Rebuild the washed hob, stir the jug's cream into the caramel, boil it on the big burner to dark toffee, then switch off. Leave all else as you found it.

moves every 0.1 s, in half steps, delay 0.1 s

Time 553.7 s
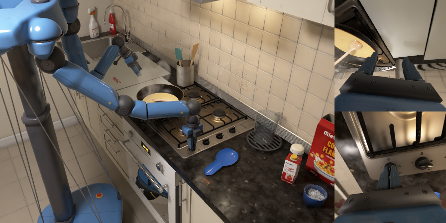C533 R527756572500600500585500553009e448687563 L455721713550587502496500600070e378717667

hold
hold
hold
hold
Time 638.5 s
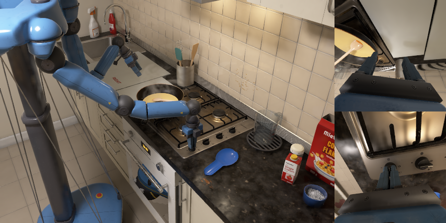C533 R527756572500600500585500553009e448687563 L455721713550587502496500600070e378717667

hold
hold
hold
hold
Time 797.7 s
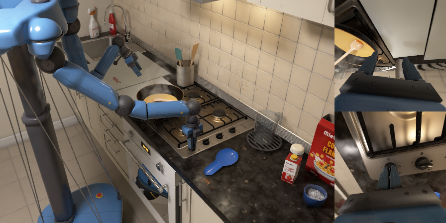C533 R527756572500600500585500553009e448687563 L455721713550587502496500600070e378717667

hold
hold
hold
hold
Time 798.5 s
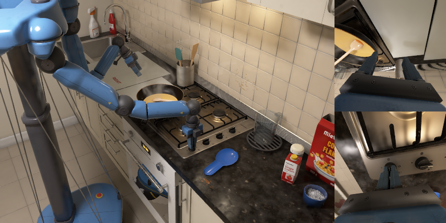C533 R527756572500600500585500553009e448687563 L455721713550587502496500600070e378717667

hold
hold
hold
hold
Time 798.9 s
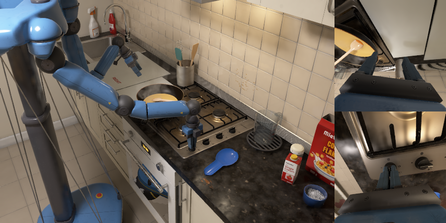C533 R527756572500600500585500553009e448687563 L455721713550587502496500600070e378717667

hold
hold
hold
hold
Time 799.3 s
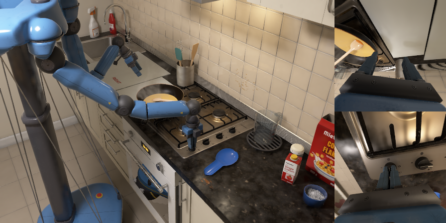C533 R527756572500600500585500553009e448687563 L455721713550587502496500600070e378717667

hold
hold
hold
hold
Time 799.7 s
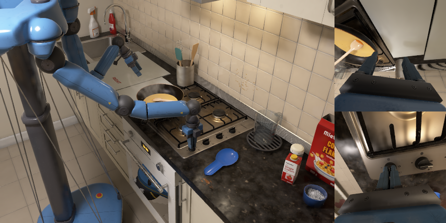C533 R527756572500600500585500553009e448687563 L455721713550587502496500600070e378717667

hold
hold
hold
hold
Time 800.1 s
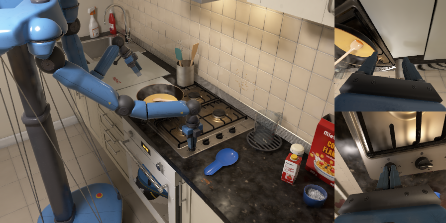C533 R527756572500600500585500553009e448687563 L455721713550587502496500600070e378717667

hold
hold
hold
hold
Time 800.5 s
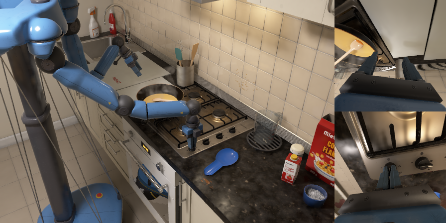C533 R527756572500600500585500553009e448687563 L455721713550587502496500600070e378717667

hold
hold
hold
hold
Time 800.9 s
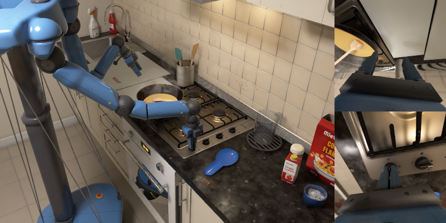C533 R527756572500600500585500553009e448687563 L455721713550587502496500600070e378717667

hold
hold
hold
hold
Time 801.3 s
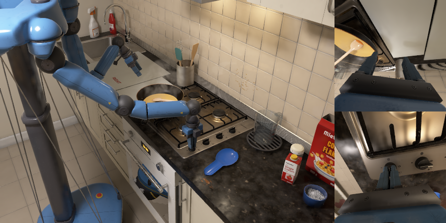C533 R527756572500600500585500553009e448687563 L455721713550587502496500600070e378717667

hold
hold
hold
hold
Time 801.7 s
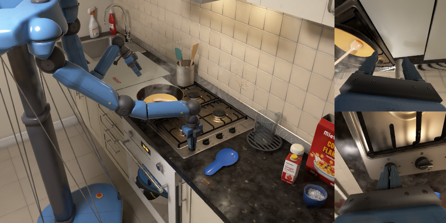C533 R527756572500600500585500553009e448687563 L455721713550587502496500600070e378717667

hold
hold
hold
hold
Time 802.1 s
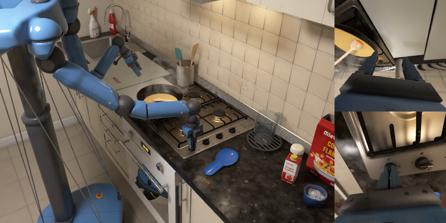C533 R527756572500600500585500553009e448687563 L455721713550587502496500600070e378717667

hold
hold
hold
hold
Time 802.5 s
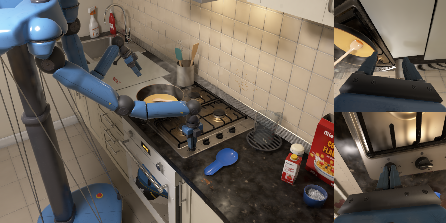C533 R527756572500600500585500553009e448687563 L455721713550587502496500600070e378717667

hold
hold
hold
hold
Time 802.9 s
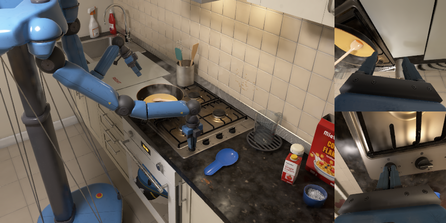C533 R527756572500600500585500553009e448687563 L455721713550587502496500600070e378717667

hold
hold
hold
hold
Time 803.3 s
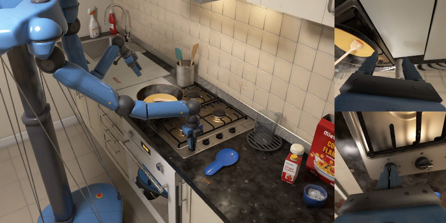C533 R527756572500600500585500553009e448687563 L455721713550587502496500600070e378717667

hold
hold
hold
hold
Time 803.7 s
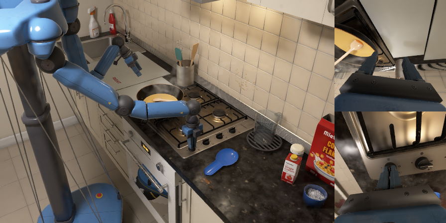C533 R527756572500600500585500553009e448687563 L455721713550587502496500600070e378717667

hold
hold
hold
hold
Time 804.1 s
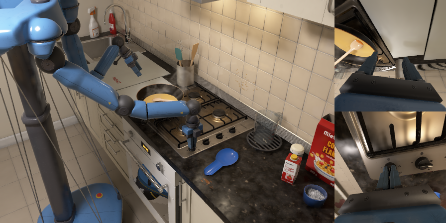C533 R527756572500600500585500553009e448687563 L455721713550587502496500600070e378717667

hold
hold
hold
hold
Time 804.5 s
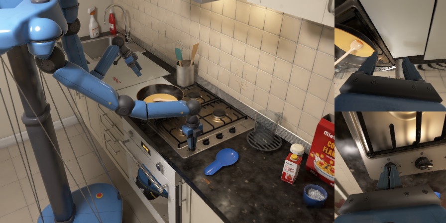C533 R527756572500600500585500553009e448687563 L455721713550587502496500600070e378717667

hold
hold
hold
hold
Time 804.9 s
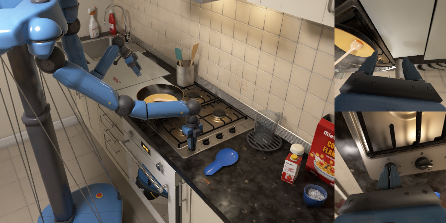C533 R527756572500600500585500553009e448687563 L455721713550587502496500600070e378717667

hold
hold
hold
hold
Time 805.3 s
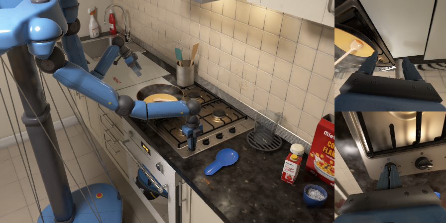C533 R527756572500600500585500553009e448687563 L455721713550587502496500600070e378717667

hold
hold
hold
hold
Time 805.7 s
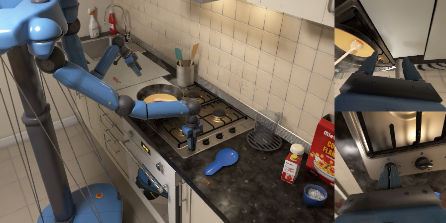C533 R527756572500600500585500553009e448687563 L455721713550587502496500600070e378717667

hold
hold
hold
hold
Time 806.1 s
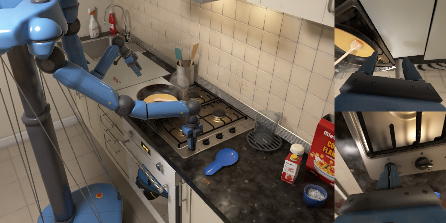C533 R527756572500600500585500553009e448687563 L455721713550587502496500600070e378717667

hold
hold
hold
hold
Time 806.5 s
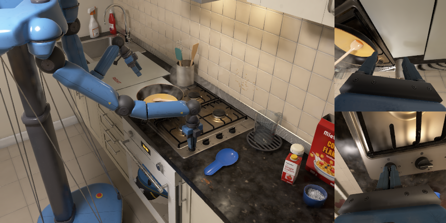C533 R527756572500600500585500553009e448687563 L455721713550587502496500600070e378717667

hold
hold
hold
hold
